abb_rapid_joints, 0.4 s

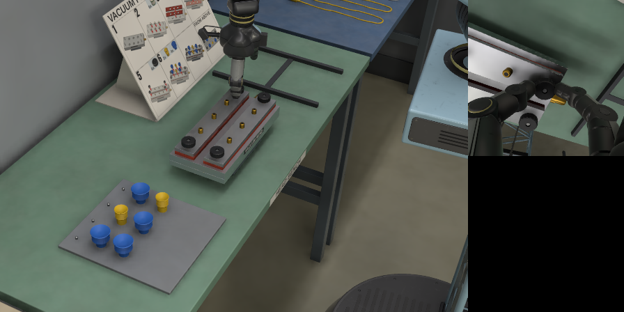R joints -20 46 -32 119 51 30 25, 618 -60 101, 0 0 -100, 25 -97 0, 25, tips 0 -27 176, 30 126 156, 0 21 178, -30 126 155. Torso joints 663. Base. Camera 104 1472 1144, 25 -75 -62, -93 -35 5
MoveAbsJ [-20.3,46.1,-32.4,118.7,51.2,30.0,24.8], vmax, fine, tool0;
g_MoveTo 24.9;
Set_thumb [0.0,-26.7,175.6];
Set_index [30.3,126.0,155.8];
Set_middle [0.0,21.5,177.6];
Set_ring [-30.3,125.9,155.1];
Set_torso [662.5];
Set_base [0.0,0.0,0.0];

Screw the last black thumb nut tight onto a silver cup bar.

MoveAbsJ [-27.0,50.0,-41.5,118.8,60.7,35.9,61.1], vmax, fine, tool0;
g_MoveTo 10.3;
Set_thumb [0.0,-3.0,166.4];
Set_index [30.3,127.6,154.2];
Set_middle [0.0,-12.2,161.6];
Set_base [-0.1,0.0,0.0];
